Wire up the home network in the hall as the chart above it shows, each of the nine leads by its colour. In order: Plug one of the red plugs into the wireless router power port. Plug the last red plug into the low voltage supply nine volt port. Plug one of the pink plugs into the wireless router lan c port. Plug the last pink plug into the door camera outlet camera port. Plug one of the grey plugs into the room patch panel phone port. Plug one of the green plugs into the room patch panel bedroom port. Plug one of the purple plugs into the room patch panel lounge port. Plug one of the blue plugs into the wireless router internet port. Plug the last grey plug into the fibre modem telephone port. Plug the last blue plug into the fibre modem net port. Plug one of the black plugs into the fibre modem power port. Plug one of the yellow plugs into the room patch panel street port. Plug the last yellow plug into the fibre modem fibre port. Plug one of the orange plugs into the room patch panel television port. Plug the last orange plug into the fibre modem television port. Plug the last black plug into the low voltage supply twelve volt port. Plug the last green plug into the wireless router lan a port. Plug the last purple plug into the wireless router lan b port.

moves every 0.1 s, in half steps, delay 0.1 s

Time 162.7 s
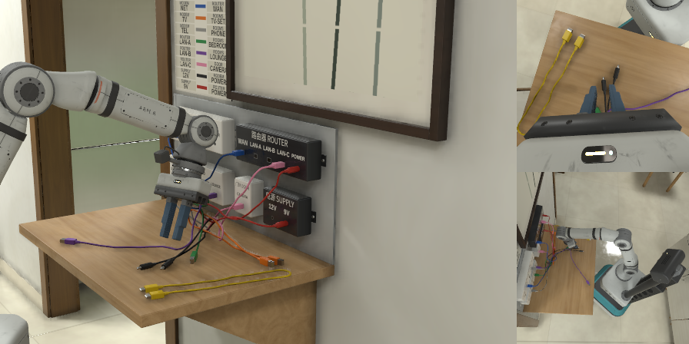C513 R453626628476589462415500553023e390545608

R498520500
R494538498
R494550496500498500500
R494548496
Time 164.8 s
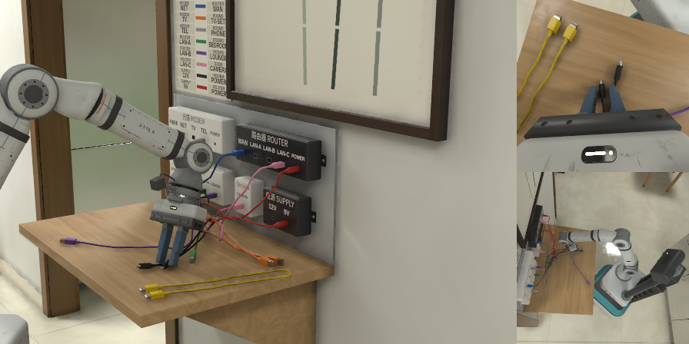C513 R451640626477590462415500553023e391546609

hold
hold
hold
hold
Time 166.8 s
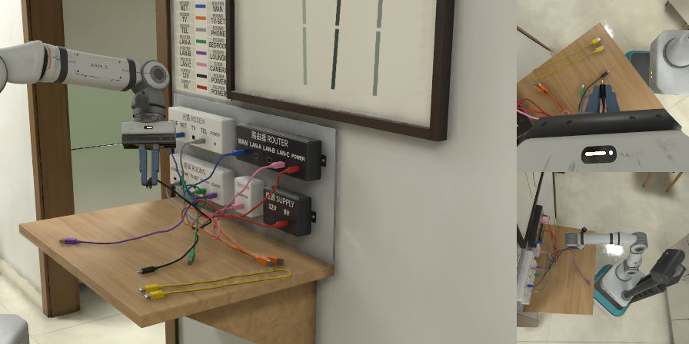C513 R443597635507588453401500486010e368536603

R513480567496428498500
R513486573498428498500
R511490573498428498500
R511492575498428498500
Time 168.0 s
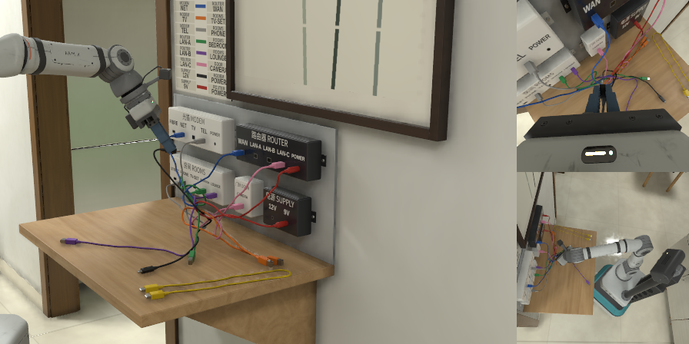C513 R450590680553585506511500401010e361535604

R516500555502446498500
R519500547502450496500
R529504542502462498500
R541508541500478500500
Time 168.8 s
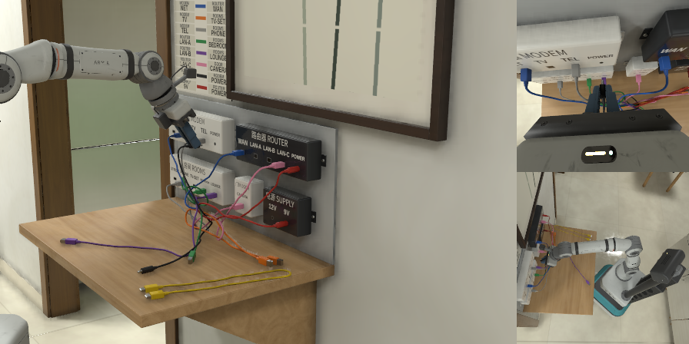C513 R462591700544584532558500419010e373540613

hold
hold
R500500500
R502500502
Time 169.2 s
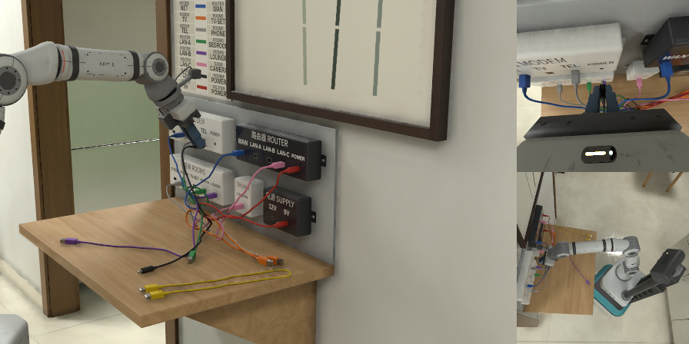C513 R464592701545584532558500419010e374541614

R506498504500500498500
R510498507502500496500
R512498507504498496500
R512500507504498496500
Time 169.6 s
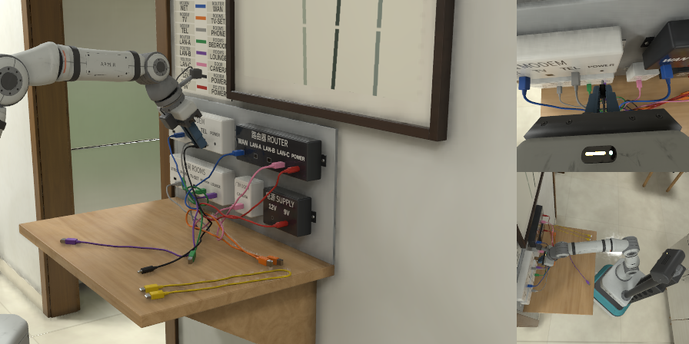C513 R465592702546583532558500419010e375541615

R512498507502500496500
R510500507
R510500507500500498500
R510500507
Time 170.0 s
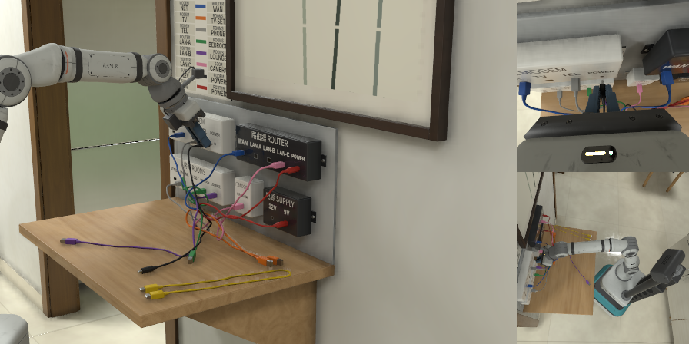C513 R467591703547581534559500419010e376542615

R510500507
R508498507
R508498507
R510500507
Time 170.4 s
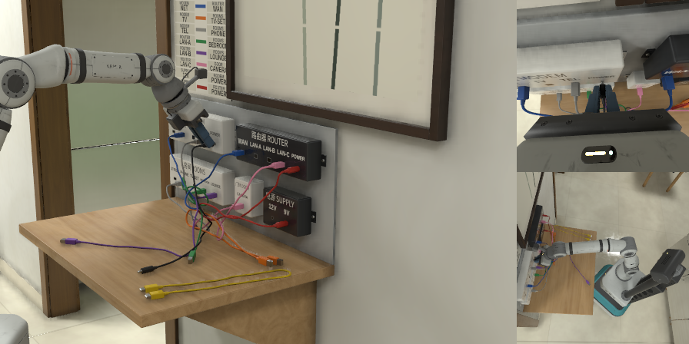C513 R469592704547581534559500419010e377543617

R512500507
R511500509
R513500509
R515500511
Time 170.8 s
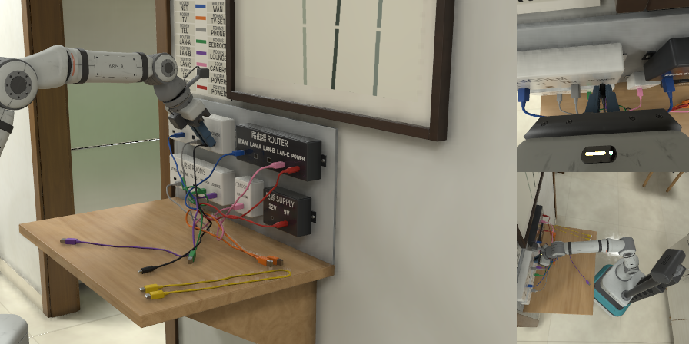C513 R470591705547582534559500419010e378543618

R515500511
R517500511
R521500513
R525500518
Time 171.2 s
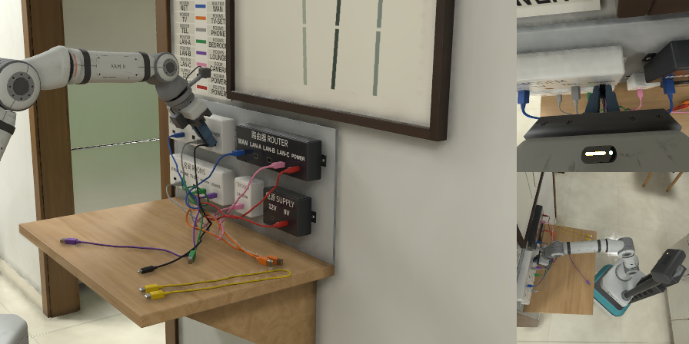C513 R470591705546582533559500419010e379544619

R504504502500500500500
R504502502502500496500
hold
hold
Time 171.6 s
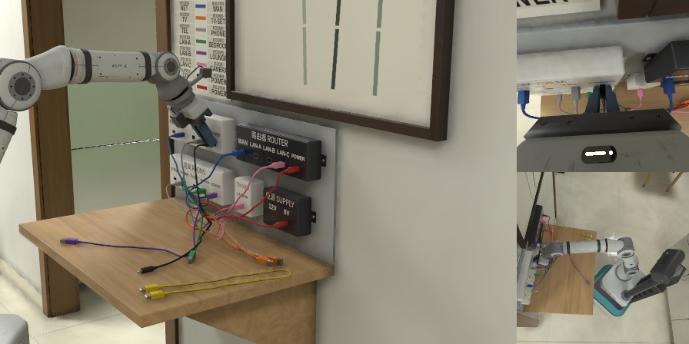C513 R470592705546582533559500419010e379544619

hold
hold
R502500502502500496500
R500500500
R500500500502500498500
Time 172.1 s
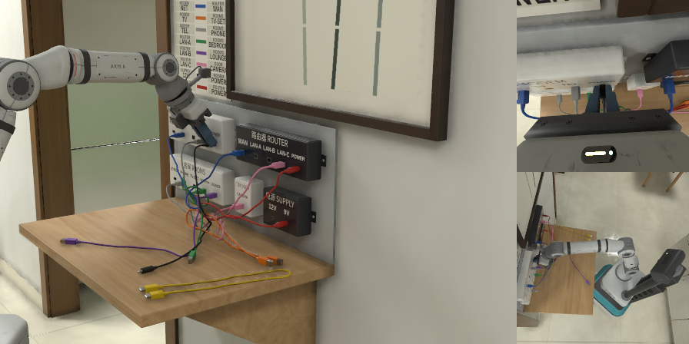C513 R470592705547582533559499419010e379544618

hold
hold
R500500500500500500510
R500500500500500500509
hold
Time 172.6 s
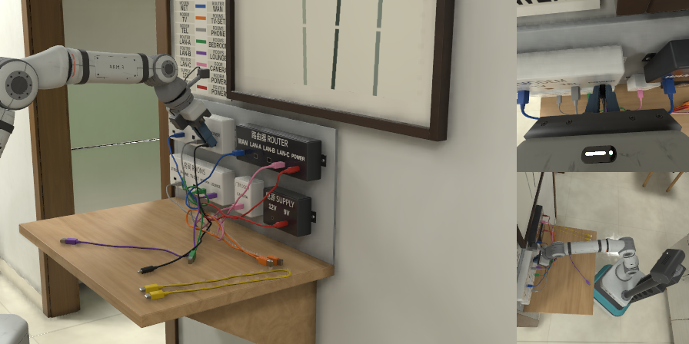C513 R470592705548581534559500419010e378543618

hold
hold
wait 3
R485484489500500500503
R469468478
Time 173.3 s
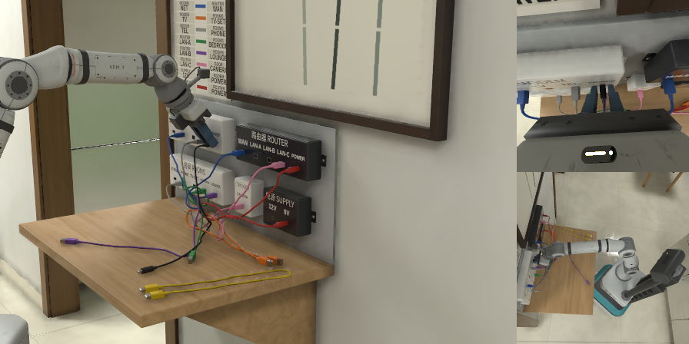C513 R470592706548581534559500419019e378543618

R456454467500504500500
R454456463500510502500
R463470457500526502500
R475486450500540500500
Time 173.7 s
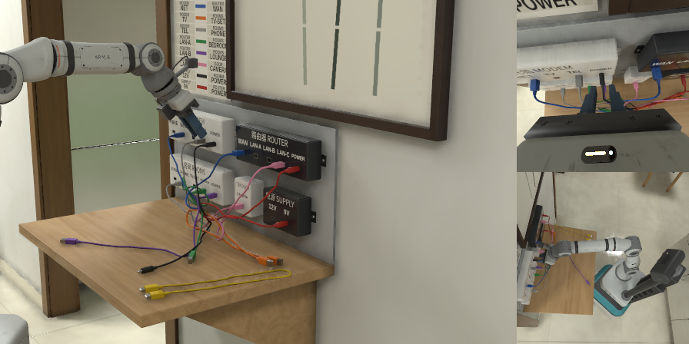C513 R463584700549581533556500417022e371539612

R486504443498550502500
R491512433500558502500
R493518423500564502500
R494524417500570502500
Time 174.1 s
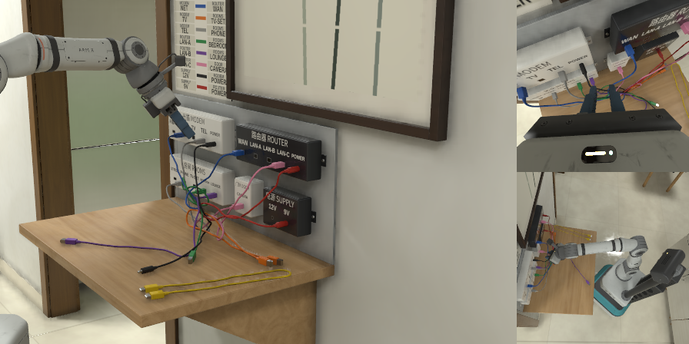C513 R459583688556582515525500403022e366537608

R496528414500572502500
R496530414500574502500
R494528413500576502500
R492530415500576504500
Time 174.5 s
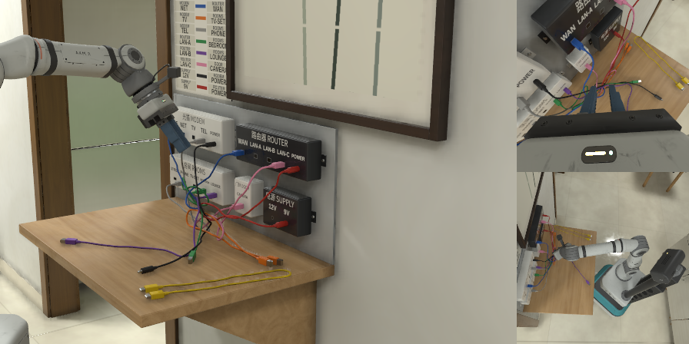C513 R458589670555582486475500403022e365537607

R490530415502574504500
R490530415502574502500
R490528417500574502500
R490528419500574502500
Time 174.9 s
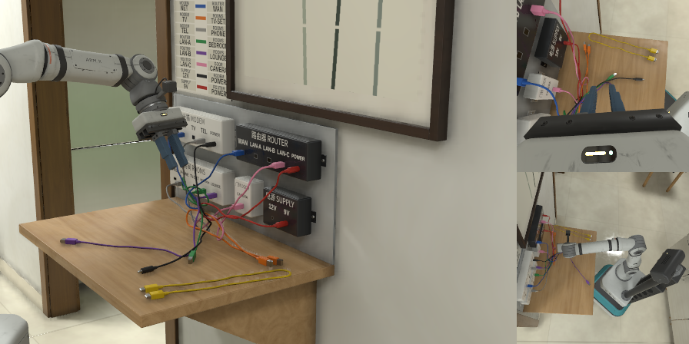C513 R456595652539583461429500430022e369538608

R488530419502574502500
R486528419502574500500
R487528421502574500500
R487530425502574500500
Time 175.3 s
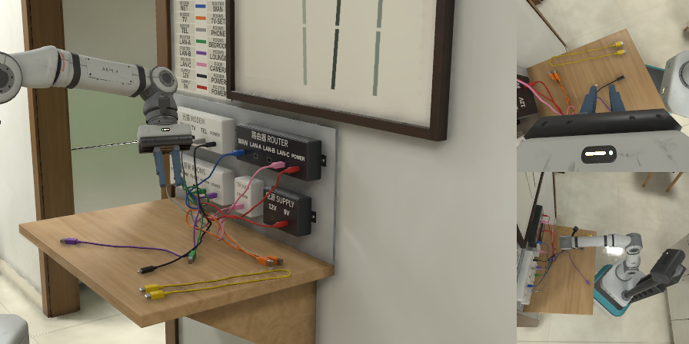C513 R453601635513584447403500476022e374539608

R487530425502574500500
R487528427500574500500
R487528427500574500500
R489530429502572500500
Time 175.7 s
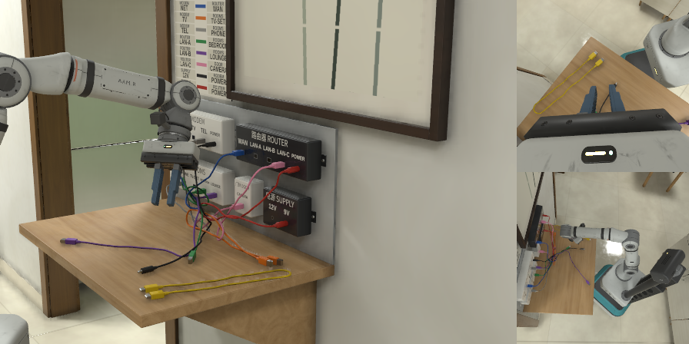C513 R451607620484584449404500529022e380540604

R490530435502570500500
R494532441500566498500
R495534452500560498500
R497536458500552498500
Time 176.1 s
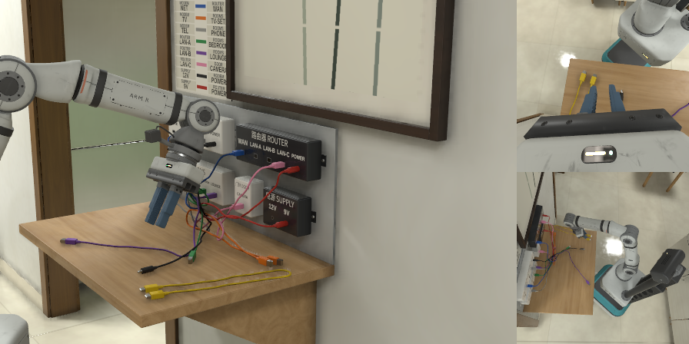C513 R449613606462585463431500572022e386541598

R502538464500542500500
R504542468500530500500
R508542474500516498500
R508538478500506498500
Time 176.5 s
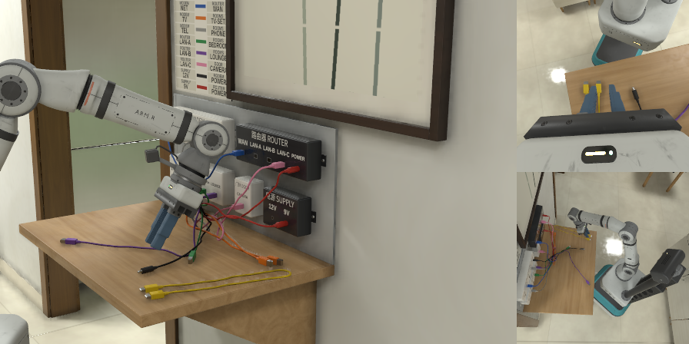C513 R449621598453585477457500590022e390543594

R505524488
hold
hold
hold
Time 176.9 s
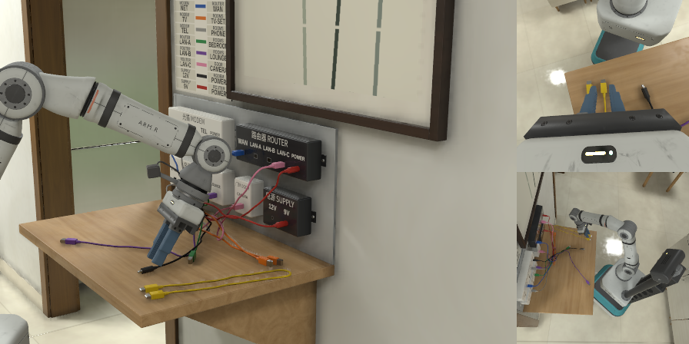C513 R450627595452585479459500591022e392544593

R498514498
R496528498500500502500
R494536498
R494538498
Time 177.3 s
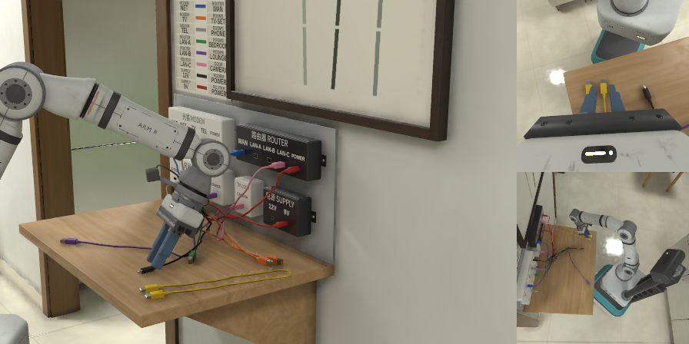C513 R449629595452585479459500591022e393544593

R492538497
R494536498
R496526498
R496518498
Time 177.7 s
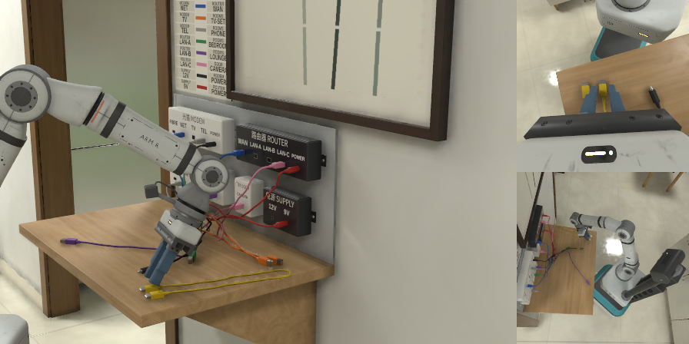C513 R448637595452585479459500591022e395545593

R498510500
hold
hold
hold
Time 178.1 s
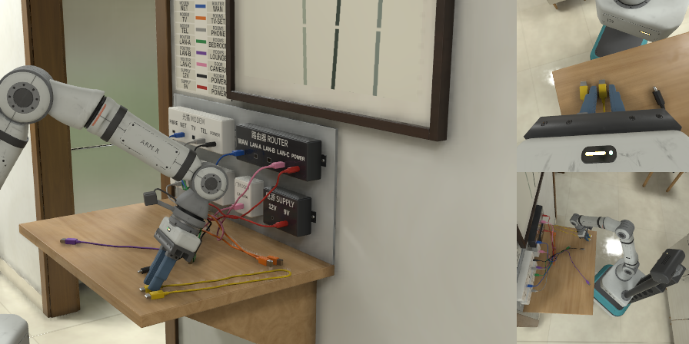C513 R448640595452585479459500591022e395545593

R500500500500500500478
hold
hold
hold
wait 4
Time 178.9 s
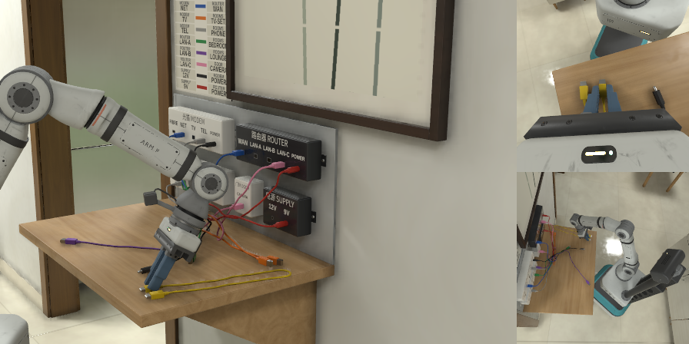C513 R448640595452585479459500591014e395546593

R498486500
R498466502
R497450508500494500500
R493446516500480500500
R488452529500466500500
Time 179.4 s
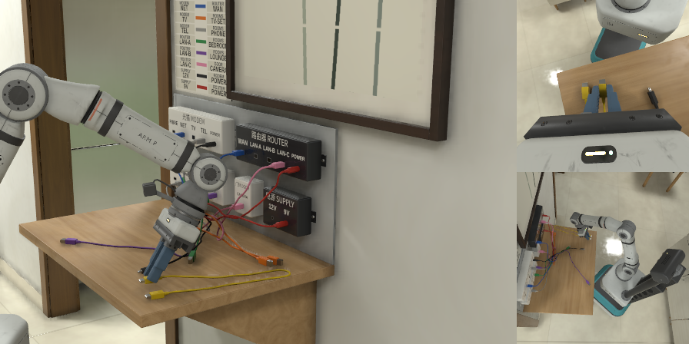C513 R448634595452585478458500591014e393544593

R483462545500456500500
R480474561500448502500
R477478573500442502500
R474480582500436500500
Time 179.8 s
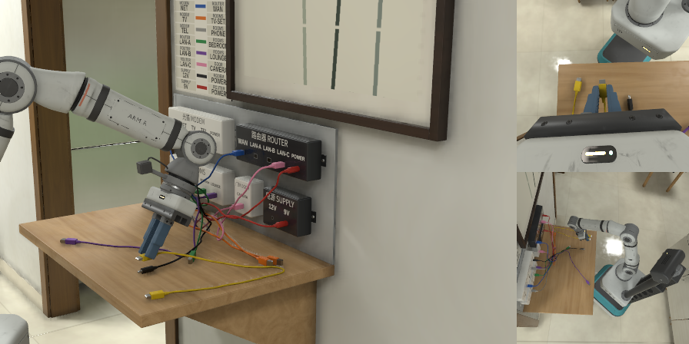C513 R444626604461585465433500574014e385541598

R472480588500432500500
R474482592500428500500
R474482592500428500500
R473482594502428500500
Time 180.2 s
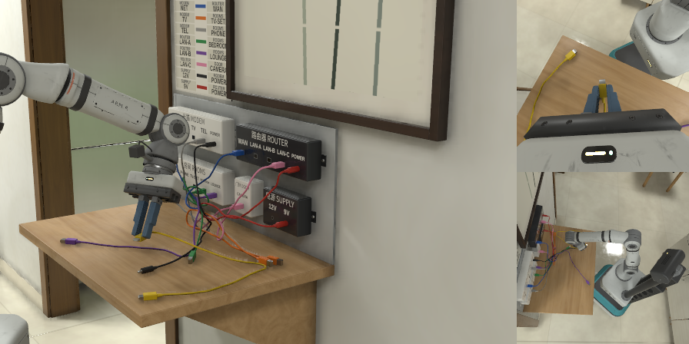C513 R439622622482585450406500534014e376539604

R473482596502428500500
R473482596502430500500
R475482599500430500500
R475482599500428500500
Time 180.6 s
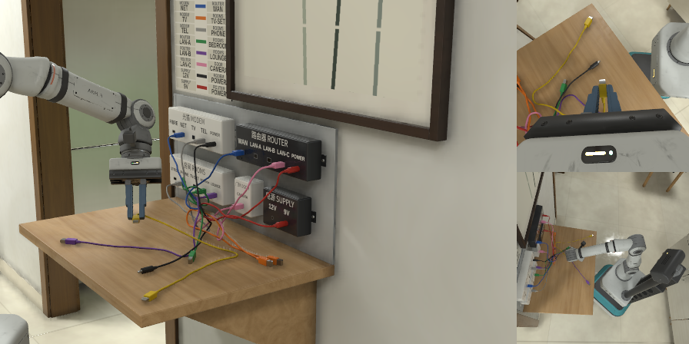C513 R433618642509585448402500482014e368538608

R473482600500428500500
R473482602502428500500
R473482604502428500500
R471482604502428500500
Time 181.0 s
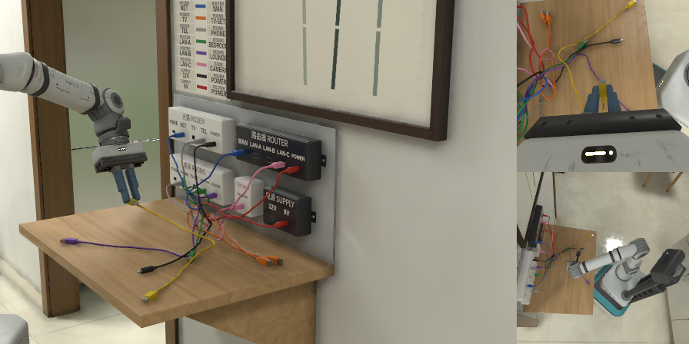C513 R428615663534585459423500436014e362537610

R469482604500428500500
R469482604500428500500
R469482604500428500500
R467482604502428500500
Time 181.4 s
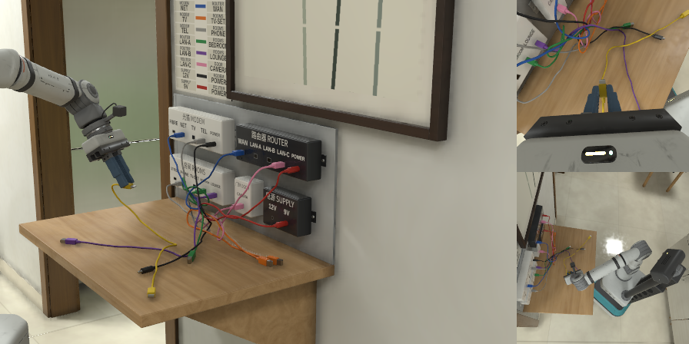C513 R422611684549585481466499406014e358537612

R467482606502428500500
R469484602502432500500
R473488596502436500500
R482496587500442500500
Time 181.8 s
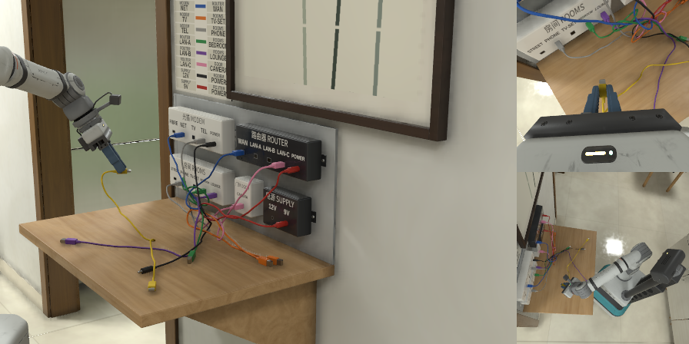C513 R415607706552585508516500401014e356537615

R492502580500448500500
R507514575500458500500
R525526570502470500500
R544540565502482500500
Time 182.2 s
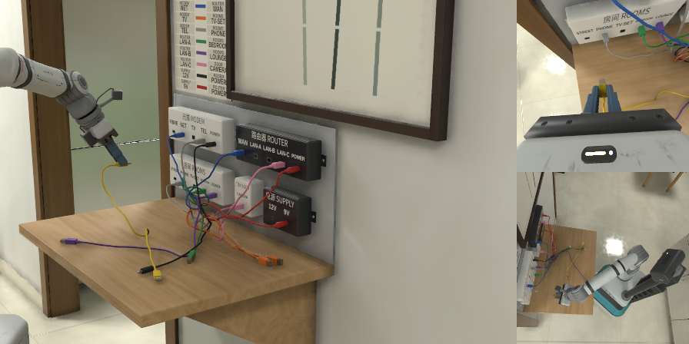C513 R413608723545585527551500414014e358540621

R562552560
R569552553
R567548547
R556534538
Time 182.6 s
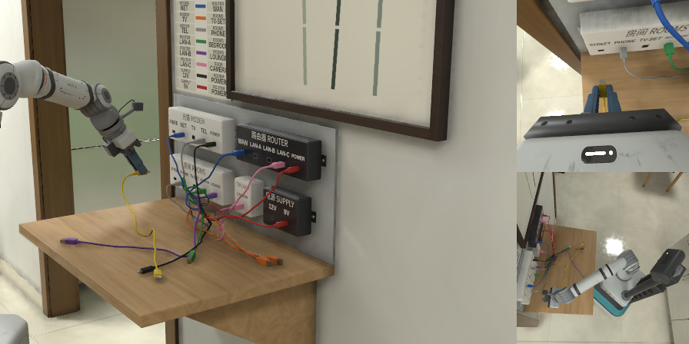C513 R424618736543585530558500419014e366547633

R546522531
R531512520500500500500
R515504509
hold
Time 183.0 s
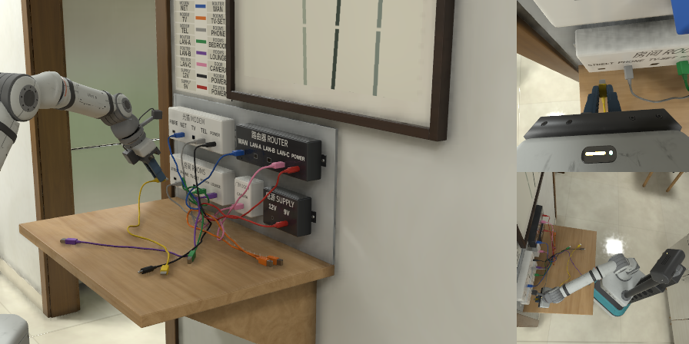C513 R434623743543585531558500418014e372554641

hold
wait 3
R502500502
R508500505500498500500
R510502507
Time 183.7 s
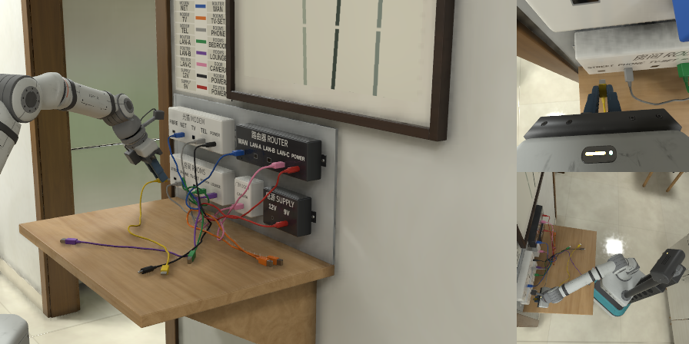C513 R434623743543585531558500418014e372554642

R510502507500498500500
R510502507
R510500507500498500500
R510500507
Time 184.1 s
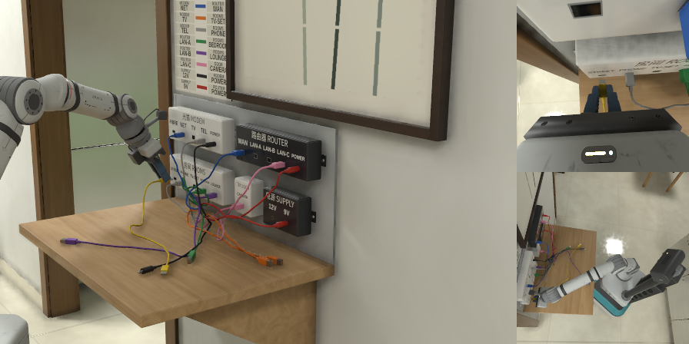C513 R436624745542585531559500419014e374555643

R510500507
R510500507
R508498505
R510498507
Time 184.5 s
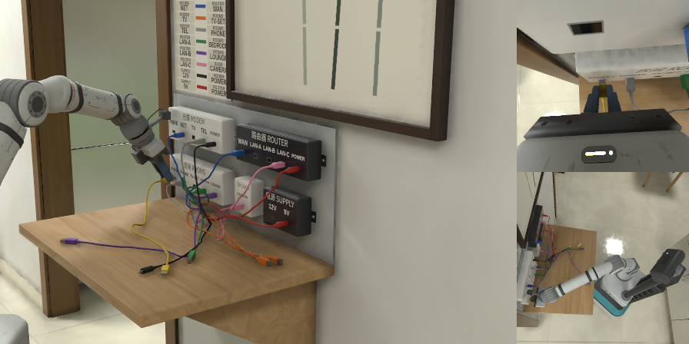C513 R438624746542585531560500420014e375557645

R512498507
R513498509
R515498511
R517498511
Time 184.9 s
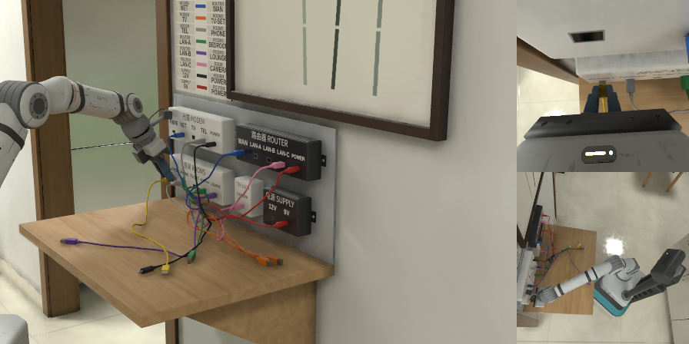C513 R438624746541586530559500420014e376558646

R519498513
R521498515
R525500516
R502502502500500500500
